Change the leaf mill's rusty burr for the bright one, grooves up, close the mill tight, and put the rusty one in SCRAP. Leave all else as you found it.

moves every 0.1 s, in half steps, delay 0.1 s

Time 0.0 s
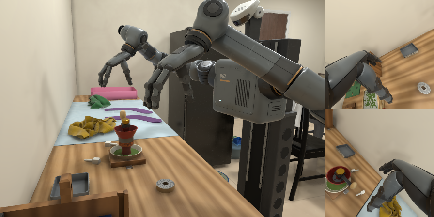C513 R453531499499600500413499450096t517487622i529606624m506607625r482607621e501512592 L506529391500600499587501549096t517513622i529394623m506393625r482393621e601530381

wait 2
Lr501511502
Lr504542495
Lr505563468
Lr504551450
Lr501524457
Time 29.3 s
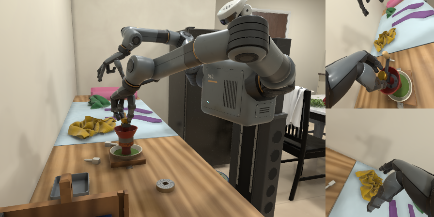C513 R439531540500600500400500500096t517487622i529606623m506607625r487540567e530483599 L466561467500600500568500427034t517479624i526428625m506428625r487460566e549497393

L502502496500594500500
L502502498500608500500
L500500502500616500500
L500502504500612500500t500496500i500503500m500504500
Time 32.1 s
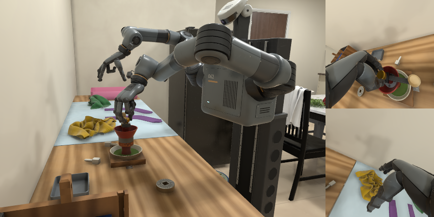C513 R440531539500600500400500500096t517487622i529606623m506607625r487540567e530483599 L466562467500600501549499587019t512472623i525436624m506438623r486457556e533496417

L496498502498416498500t512461482i498519493m500515493e490462600
L496498502498444500500t507477493i499511497m500509497e495482566
L496498500500476500500t500498500i500502500m500502500
L494500500500508500500t499501500i500500499m500500499
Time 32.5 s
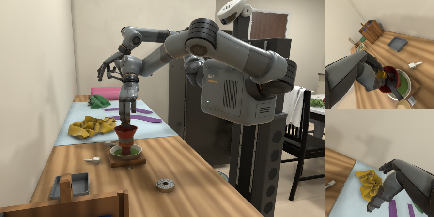C513 R440531540500600500400500500096t517487622i529606623m506607625r487540567e530483599 L466561467500600500489500599019t513471623i525435625m506437624r486457556e529490436

L494500502500538500500t499502500i500499499m500499499
L496498502500566500500t500501499i500499499m500499499e519474462
L498498502500594500500t500502499i500498500m500499499
L500498500500610500500t502506500i501494501m500495500r500501503
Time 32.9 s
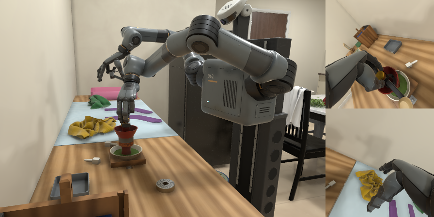C513 R439531539500600500400500500096t517487622i529606623m506607625r487540567e530483599 L465561467500600500513500599025t511475623i525433624m506434624r486457556e531487432

L502498500500616500500t504506501i500495501m500494500r500502506e546480409
L502500498500618502500t505503501m500495501r500503507
L502500498500618502500t503500501m500498501r500501506e554504405
L502500498500616500500t502498500r500500504
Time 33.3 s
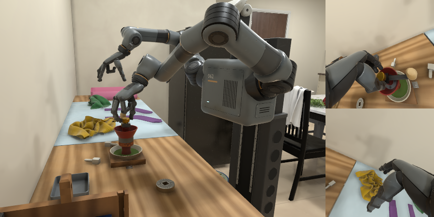C513 R439531539500600500400500500096t517487622i529606623m506607625r487540567e530483599 L465561467500600500582500557036t515481623i526428625m506428624r487460562e540483414

L500500498500610500500m500501500r500500503e545520429
L500500496502602500500e537510453
L498500496502588500500r500500501
L498498498502576500500e510506484
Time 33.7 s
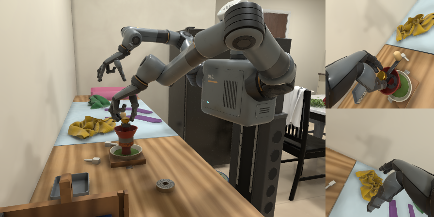C513 R439531539500600500400500500096t517487622i529606623m506607625r487540567e530483599 L466561467500600499598500478034t517479623i526428625m506428625r487460566e550485400

L498500500500572500500e496534480
L498500500500572500500e487582466
L500502496500576500500e477620466
L500500494500580500500e470628484
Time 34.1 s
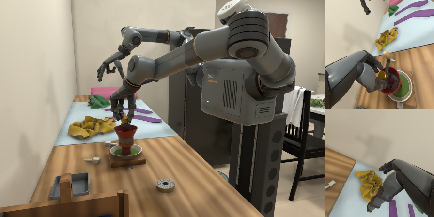C513 R439531540500600500400500500096t517487622i529606623m506607625r487540567e530483599 L466561467500600500572500430034t517479623i526428625m506428625r487460567e550494394

L500502496500592500500e458612515
L502502498500604500500
L502502502500612500500
L502502502500616500500t500499500i500502500m500502500
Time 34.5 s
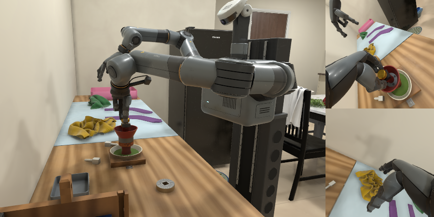C513 R439531539500600500400500500096t517487622i529606623m506607625r487540567e530483599 L466561466500600500513500401034t517479623i526428625m506428625r487460567e541517396

L502502502500600500500t500494500i499505500m500505500
L502502502498576500500t500490500i499506500m500505500e459492581
L502500500496544500500t500496500i499506500m500505500
L500498500496518500500t500502500i500501500m500505500
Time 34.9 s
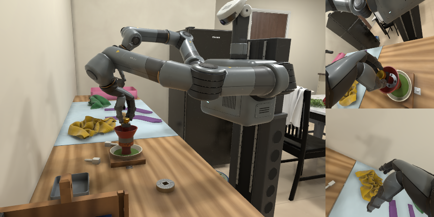C513 R439531540500600500400500500096t517487622i529606623m506607625r487540567e530483599 L466561467500600502444501417025t517474623i525432625m506432625r487460567e529520414

Lt500495499i500504499m500503499
L500500498t502473491i499514495m500511495r500500498
Lt505456479i498523491m500519490r500500497
L500500498500498500500t508451472i498527488m500523487r500500497
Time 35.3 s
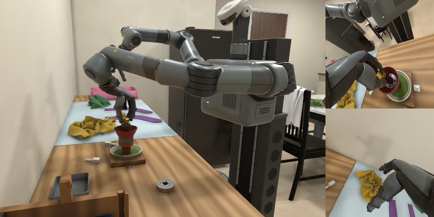C513 R439531539500600500400500500096t517487622i529606623m506607625r487540567e530483599 L466561467500600500438500422022t517473623i525434625m506435625r487460566e528519417

L500498498500476500500t508454474i498526489m500522488r500500497
L500498500500448502500t508459480i498524491m500520491r500500497
L498496500498420502500t507464483i498522492m500518492r500500497e545498419
L498496498498398500500t507462482r500500497
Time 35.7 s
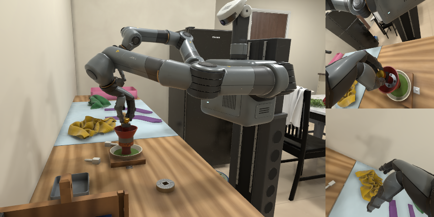C513 R439531540500600500400500500096t517487622i529606623m506607625r487540567e530483599 L466561467500600500453500412020t515471623i525434625m506435624r487460562e531520411

L496496498500386500500r500500497e565472411
L496496500502386500500t506463483e563448429
L494494500502394502500t505466485i498521493m500516493r500499498
L494494500500406502500t505467486i498520493m500515493e542430475
